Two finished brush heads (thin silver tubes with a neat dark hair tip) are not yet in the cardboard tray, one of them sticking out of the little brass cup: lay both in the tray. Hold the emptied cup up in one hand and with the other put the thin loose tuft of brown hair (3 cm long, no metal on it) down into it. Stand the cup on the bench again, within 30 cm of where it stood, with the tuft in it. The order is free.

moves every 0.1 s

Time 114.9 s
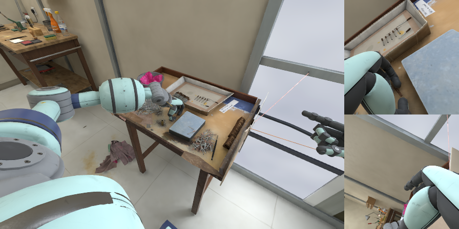C541 R581563305409483537537505593072t515488623i515605624m506544575r490540566e583618203 L509629389503600499438501422011t517472606i518435608m506457574r490460566e417566333

L493500502501502502500
L492499500501502501500
L490499499501503501500
L492500498
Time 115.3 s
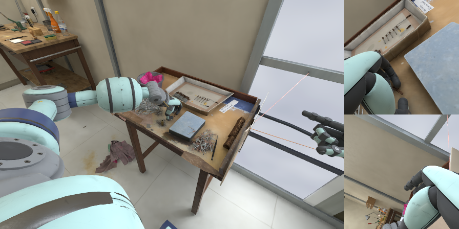C541 R581563305409483537537505593072t515488623i515605624m506544575r490540566e583618203 L505629390500600501434500425011t517472606i517434608m506457574r490460566e415565332

L493500498500502500500
hold
Li500501500
L499500499
hold
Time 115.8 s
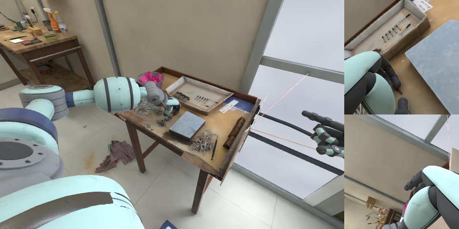C541 R581563305409483537537505593072t515488623i515605624m506544575r490540566e583618203 L504629390500600501433500425011t517472606i517434608m506457574r490460566e414564332

hold
L501497501500506500500t500498500i500502500
L503495503500512500500t500499500i500501500
L504495504500517499500t500496499i500503499m500500498r500500498
